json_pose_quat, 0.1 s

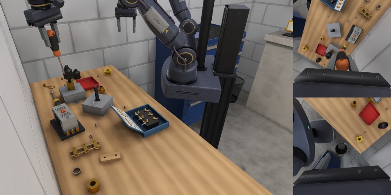R 402 -38 1144, 0 0 -100, 100 5 1, 76. L 549 432 1204, 1 -12 -99, 32 94 -11, 33. Base. Camera 51 1092 1425, 17 -83 -53, -98 -20 0
{"right": {"position": [0.402, -0.038, 1.144], "rotation": [0.001, 0.688, 0.726, 0.003], "gripper": 0.076}, "left": {"position": [0.549, 0.432, 1.204], "rotation": [0.015, 0.161, 0.985, -0.060], "gripper": 0.033}, "base": [0.000, 0.000, 0.000]}

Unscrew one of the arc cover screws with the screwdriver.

{"left": {"position": [0.562, 0.466, 1.175], "rotation": [0.006, 0.085, 0.996, -0.024], "gripper": 0.000}}
